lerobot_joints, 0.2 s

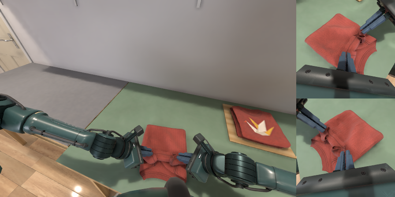R joints 53 55 -89 131 -146 44 24, 359 -68 51, 37 57 -74, 89 -45 10, 5. L joints 76 52 -115 133 21 -37 46, 351 62 55, 38 -58 -72, -88 -46 -10, 4. Torso joints 396. Base. Head 11 39. Camera 113 17 535, 76 15 -63, 20 -98 0
{"right_j1.pos": 53.4, "right_j2.pos": 55.1, "right_j3.pos": -89.1, "right_j4.pos": 131.1, "right_j5.pos": -146.2, "right_j6.pos": 43.7, "right_j7.pos": 23.5, "right_grip.pos": 4, "left_j1.pos": 75.7, "left_j2.pos": 52.1, "left_j3.pos": -114.9, "left_j4.pos": 132.8, "left_j5.pos": 20.8, "left_j6.pos": -37.4, "left_j7.pos": 46.5, "left_grip.pos": 3, "t1.pos": 396.0, "forward.pos": 0.0, "left.pos": 0.0, "turn_left.pos": 0.0, "pan.pos": 11.4, "tilt.pos": 39.1}

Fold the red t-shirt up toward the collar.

{"right_j1.pos": 53.5, "right_j2.pos": 55.1, "right_j3.pos": -89.1, "right_j4.pos": 131.1, "right_j5.pos": -146.0, "right_j6.pos": 43.7, "right_j7.pos": 23.4, "right_grip.pos": 0, "left_j1.pos": 75.7, "left_j2.pos": 52.1, "left_j3.pos": -114.9, "left_j4.pos": 132.8, "left_j5.pos": 20.8, "left_j6.pos": -37.4, "left_j7.pos": 46.4, "left_grip.pos": 0, "t1.pos": 396.0, "forward.pos": 0.0, "left.pos": 0.0, "turn_left.pos": 0.0, "pan.pos": 11.4, "tilt.pos": 39.1}
